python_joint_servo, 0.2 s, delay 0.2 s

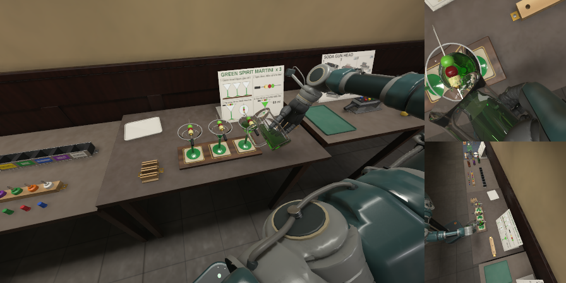R joints 42 113 -59 89 133 -75 58, 323 -511 1032, 8 85 -52, 20 -53 -83, 67, tips 15 9 124, 21 91 125, 4 92 126, -13 92 121, -27 88 109. Torso joints 697. Base. Head -38 46. Camera 115 -57 1419, 55 -42 -72, -61 -79 0
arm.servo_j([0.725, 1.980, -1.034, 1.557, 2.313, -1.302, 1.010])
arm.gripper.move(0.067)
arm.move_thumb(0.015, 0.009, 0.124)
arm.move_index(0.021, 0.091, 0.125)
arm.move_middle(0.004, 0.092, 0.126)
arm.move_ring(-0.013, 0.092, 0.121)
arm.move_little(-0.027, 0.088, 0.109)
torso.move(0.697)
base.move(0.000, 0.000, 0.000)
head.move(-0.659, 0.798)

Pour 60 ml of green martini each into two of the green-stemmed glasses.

arm.servo_j([0.760, 2.034, -0.994, 1.625, 2.334, -1.288, 1.039])
arm.gripper.move(0.053)
arm.move_thumb(0.018, 0.047, 0.116)
arm.move_index(0.020, 0.068, 0.124)
arm.move_middle(0.005, 0.077, 0.124)
arm.move_ring(-0.013, 0.086, 0.121)
arm.move_little(-0.027, 0.088, 0.110)
head.move(-0.656, 0.799)
